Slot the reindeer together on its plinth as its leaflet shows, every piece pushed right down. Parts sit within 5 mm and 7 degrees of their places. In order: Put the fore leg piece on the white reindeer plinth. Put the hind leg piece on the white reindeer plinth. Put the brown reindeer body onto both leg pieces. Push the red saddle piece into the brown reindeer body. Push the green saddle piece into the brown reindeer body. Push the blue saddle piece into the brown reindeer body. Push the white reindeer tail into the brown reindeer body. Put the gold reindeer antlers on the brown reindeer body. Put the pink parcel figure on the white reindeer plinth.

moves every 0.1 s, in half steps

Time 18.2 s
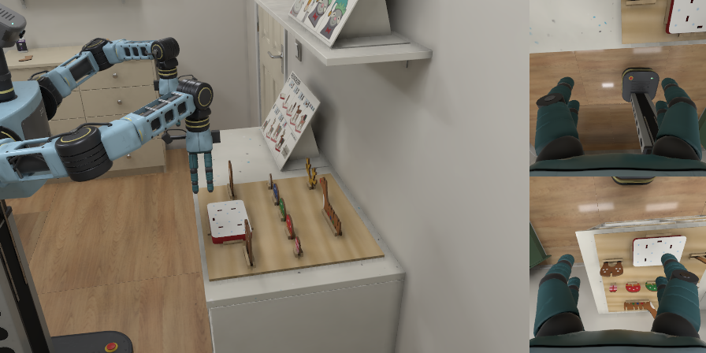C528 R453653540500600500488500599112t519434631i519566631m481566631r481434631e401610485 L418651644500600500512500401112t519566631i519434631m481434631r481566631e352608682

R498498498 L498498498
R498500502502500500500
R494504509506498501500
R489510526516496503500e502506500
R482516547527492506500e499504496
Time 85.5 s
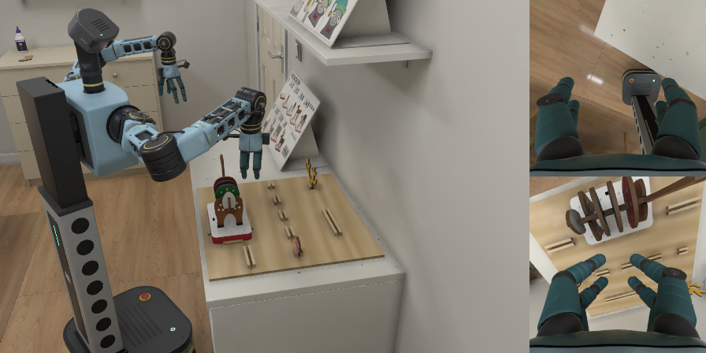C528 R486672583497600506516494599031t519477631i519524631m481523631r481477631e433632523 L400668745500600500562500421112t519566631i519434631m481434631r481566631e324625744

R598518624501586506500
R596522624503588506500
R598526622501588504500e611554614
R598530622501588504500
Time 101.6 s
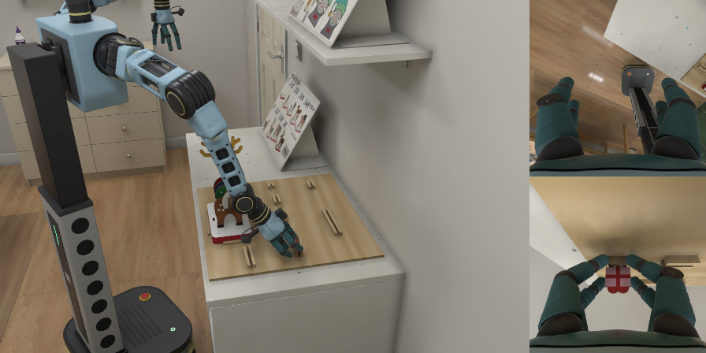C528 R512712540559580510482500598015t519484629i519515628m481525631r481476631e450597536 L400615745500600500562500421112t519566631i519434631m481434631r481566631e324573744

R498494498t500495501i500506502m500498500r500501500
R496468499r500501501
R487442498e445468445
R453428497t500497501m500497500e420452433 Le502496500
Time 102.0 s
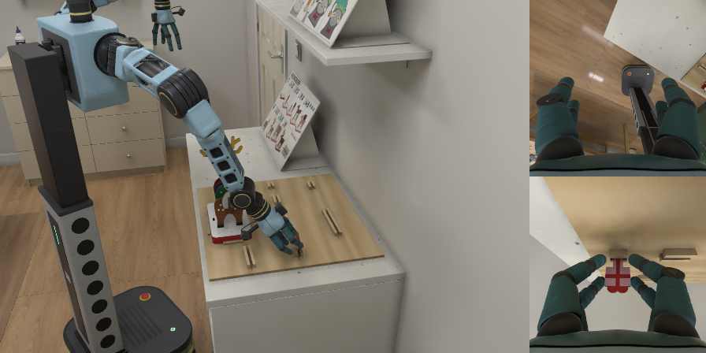C528 R511707540559580510483501599029t519477630i519522631m481526631r481474632e446595532 L400615745500600500562500421112t519566631i519434631m481434631r481566631e324573744

R413430494e413442437 Le502498500
R376450489m500496500r500504499e415444447
R353472489e428446463
R339492487m500495499r500505499e458456481
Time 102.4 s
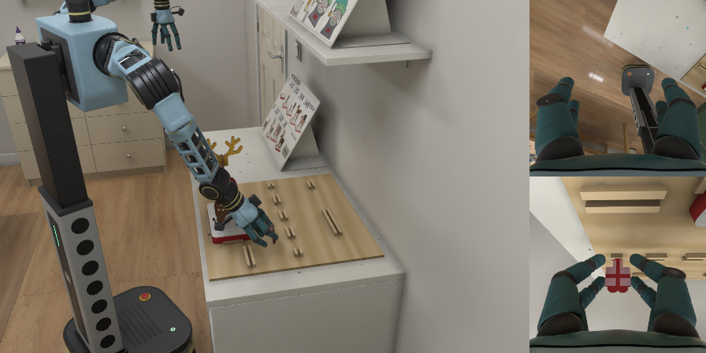C528 R491699538559580509483501599031t519476631i519524631m481525632r481475632e433586522 L400615745500600500562500421112t519566631i519434631m481434631r481566631e324572744

R333500488e489460498
R330502493r500505499e514472510
R332504507m500495499r500506498e541490521
R345504539m500494499e549516525
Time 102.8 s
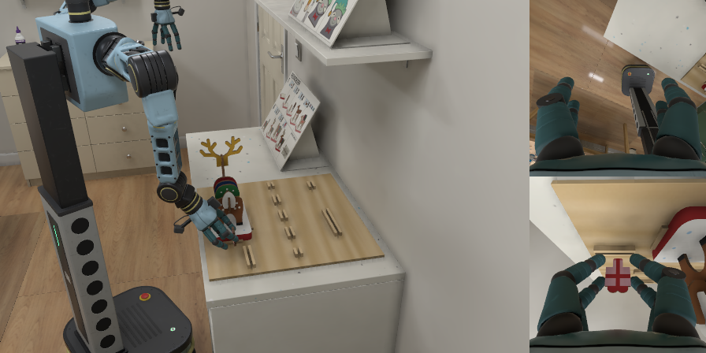C528 R464700537560580510482501598031t519476631i519524631m481525632r481475632e433580523 L400615745500600500562500421112t519566631i519434631m481434631r481566631e324572744

R362506577e556542530
R393508616m500494498r500506498e549564525
R424508640m500493498
R452508656r500507498
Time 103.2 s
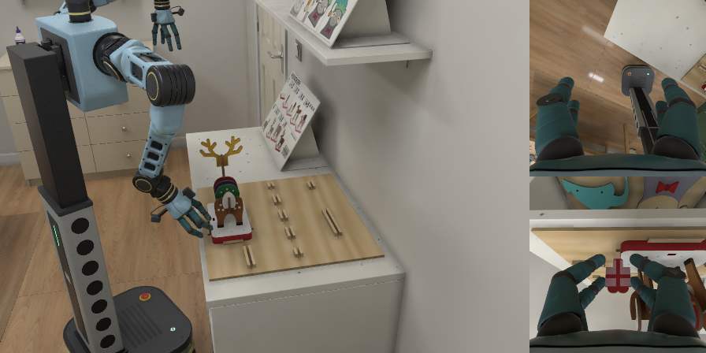C528 R448701556560580510483501598031t519476631i519524631m481525631r481475631e441588527 L400615745500600500562500421112t519566631i519434631m481434631r481566631e324572744

R470508656
R495512635m500493498r500507499
R515514603
R520512561r500507499
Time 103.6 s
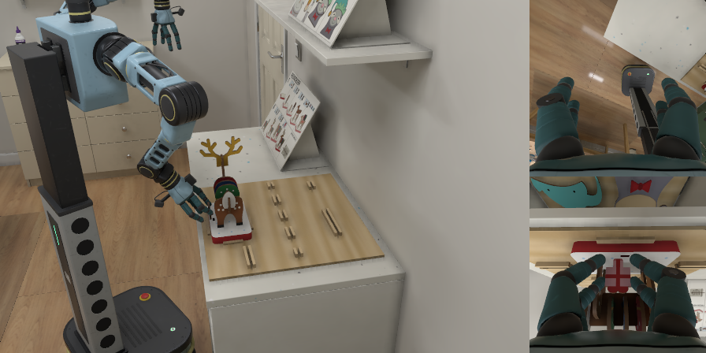C528 R447703578559580510483501598031t519476631i519524631m481524631r481475631e446601533 L400615745500600500562500421112t519566631i519434631m481434631r481566631e324572744

Rm500493498
Rm500492498r500508498
Rr500509498
hold
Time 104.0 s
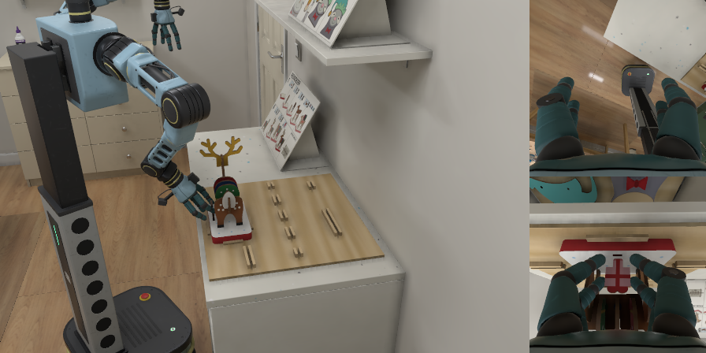C528 R448704580559580510483501598031t519476631i519524631m481525631r481475631e447603534 L400615745500600500562500421112t519566631i519434631m481434631r481566631e324573744

hold
Rr500510498
Rm500491498
hold
Rr500511498
Rm500490498
Rr500511497
hold
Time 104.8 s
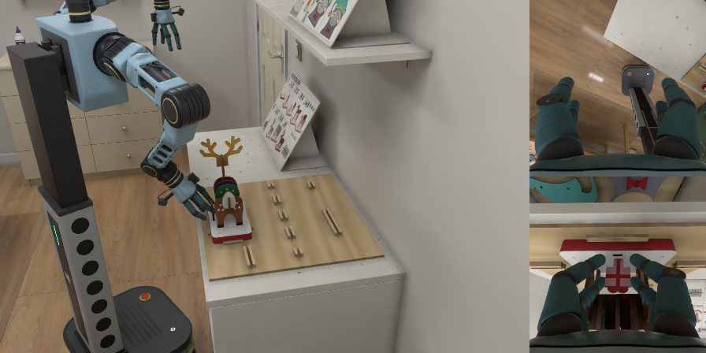C528 R448704580559580510482501598031t519476631i519524631m481525631r481476632e447603534 L400615745500600500562500421112t519566631i519434631m481434631r481566631e324573744

hold
Rm500489497r500511497
hold
Rm500488497
hold
Rm500488497
Rm500487497
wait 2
R500500498
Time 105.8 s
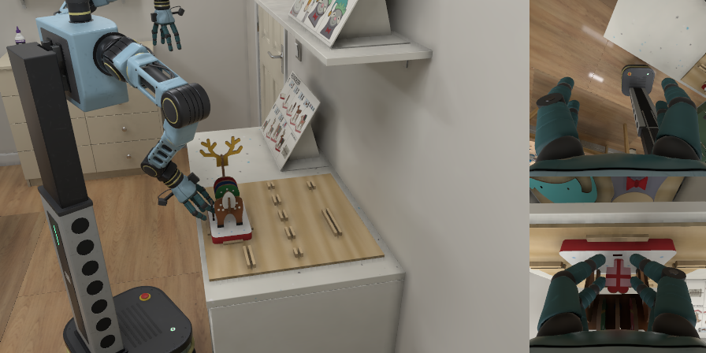C528 R448704580559580510482501598031t519476631i519524631m481524631r481476631e447603534 L400615745500600500562500421112t519566631i519434631m481434631r481566631e324573744

R502502498496500503500
R504504497493498507500r500511496
R502506500m500487496r500512496
R500508500
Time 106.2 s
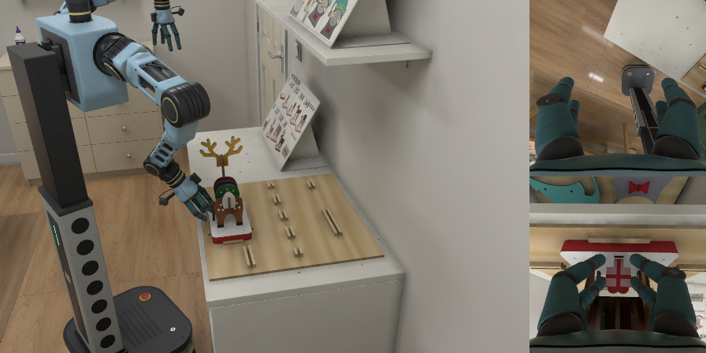C528 R449705579557582508482503598031t519476631i519524631m481524631r481476631e447602534 L400615745500600500562500421112t519566631i519434631m481434631r481566631e324573744

R498512500
R498516498m500487496
R498518498
R498520498r500512497
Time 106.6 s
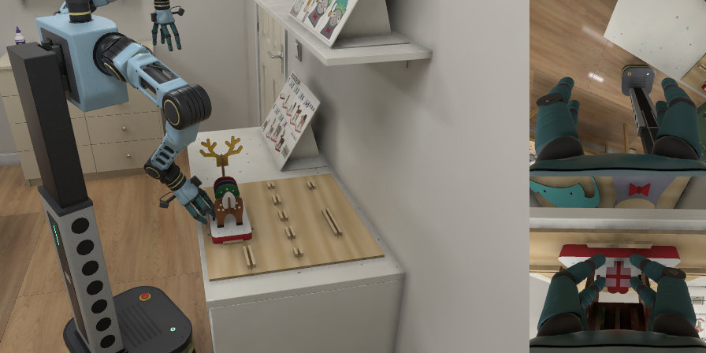C528 R449707579557582508482503598031t519476631i519524631m481524631r481476631e448604535 L400615745500600500562500421112t519566631i519434631m481434631r481566631e324573744

R498518500
R498516500
hold
Rm500487496
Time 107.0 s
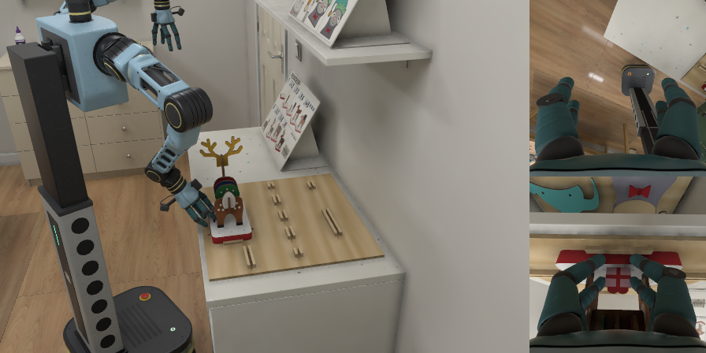C528 R449710579557582508482503598031t519476631i519524631m481524631r481476631e448607536 L400615745500600500562500421112t519566631i519434631m481434631r481566631e324573744

Rr500513497
hold
hold
hold
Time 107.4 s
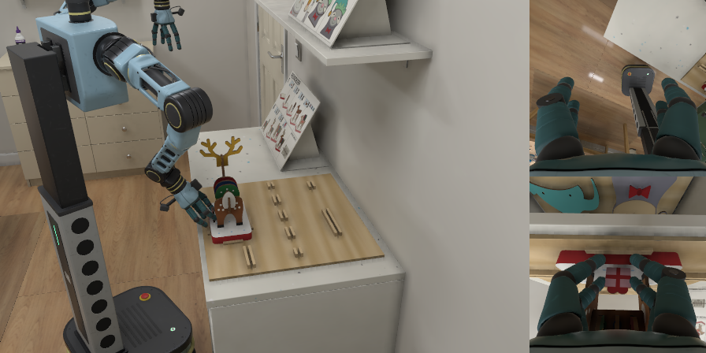C528 R449710579557582508482503598031t519476631i519524631m481523631r481476631e448607536 L400615745500600500562500421112t519566631i519434631m481434631r481566631e324573744

hold
hold
Rr500514496
hold
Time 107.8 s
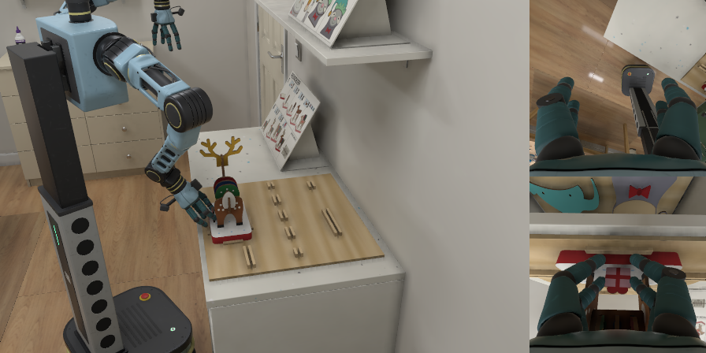C528 R449710579557582508482503598031t519476631i519524631m481524631r481475631e448607536 L400615745500600500562500421112t519566631i519434631m481434631r481566631e324573744

Rm500487497
Rr500515496
hold
hold
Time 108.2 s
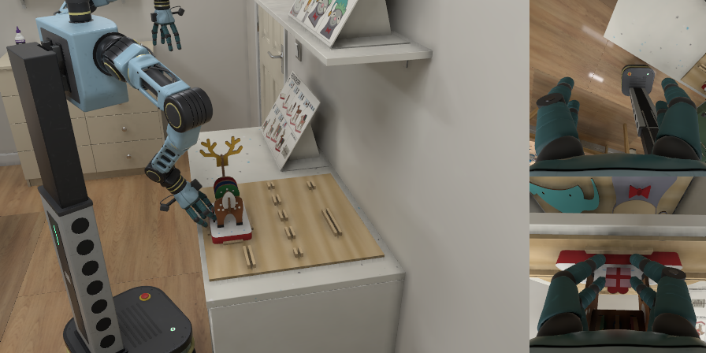C528 R449710579557582508482503598031t519476631i519524631m481524631r481476631e448607536 L400615745500600500562500421112t519566631i519434631m481434631r481566631e324573744

hold
R500502498t500495500i500505500m500491497r500510497
Rt500489500i500510500m500498498r500502498
Rm500500498r500500498
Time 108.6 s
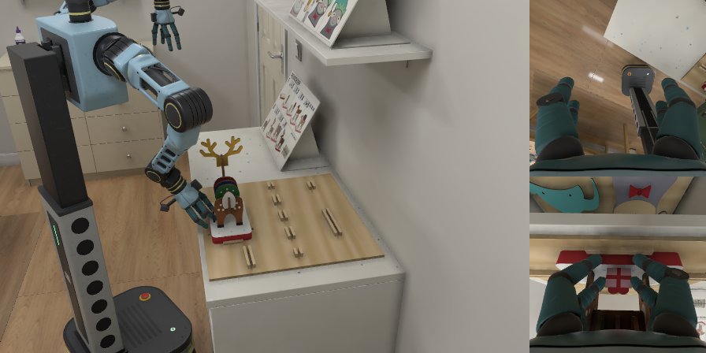C528 R449710579557582508482503598044t519469631i519529631m481525631r481476630e448607536 L400615745500600500562500421112t519566631i519434631m481434631r481566631e324573744

R498500500t500494500m500502498r500499499
R498498500m500503499r500497499
R494494499m500504500r500496500
R470488493m500505500r500495500
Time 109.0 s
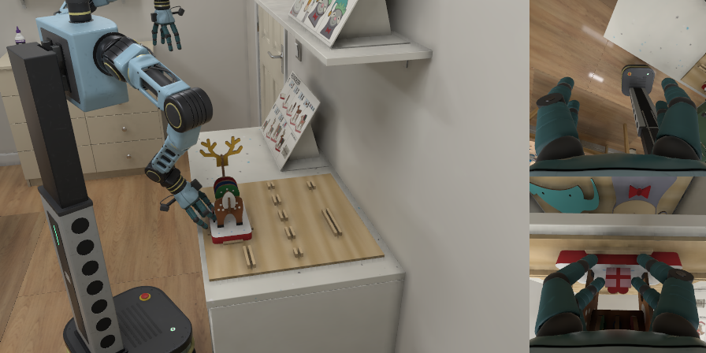C528 R448710579557582508482503598051t519466631i519533631m481529630r481472630e448607536 L400615745500600500562500421112t519566631i519434631m481434631r481566631e324573744

R444480484m500505501r500494501
R431472458m500505501r500495501
R437466426r500496501
R464464395
